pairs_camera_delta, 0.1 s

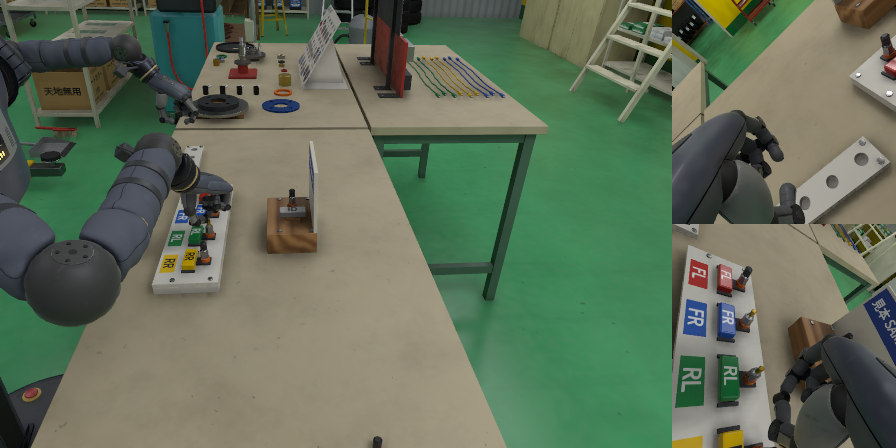R -256 -5 1003, -2 83 56, 45 -50 75, 2, tips 17 34 106, 19 56 108, 7 45 63, -10 42 56, -22 42 51. L -417 -264 1348, 2 85 53, -100 1 3, 14, tips 17 -27 106, 18 -67 108, 7 -44 74, -10 -40 66, -21 -39 60. Base. Camera 621, 3 -85 -52

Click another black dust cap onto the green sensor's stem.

R: position x=-2 y=-12 z=+31 rotation rx=+0.2 ry=+0.2 rz=-0.3 grip=-2 thumb thumb_x=+2 thumb_y=+15 thumb_z=-9 index index_x=+4 index_y=-16 index_z=-10 middle middle_x=+0 middle_y=+0 middle_z=+0 ring ring_x=+0 ring_y=+0 ring_z=+0 little little_x=+0 little_y=+0 little_z=+0 | L: position x=+0 y=+0 z=+0 grip=-1 thumb thumb_x=+0 thumb_y=+0 thumb_z=+0 index index_x=-1 index_y=+0 index_z=+0 middle middle_x=+0 middle_y=+0 middle_z=+0 little little_x=+0 little_y=+0 little_z=+0
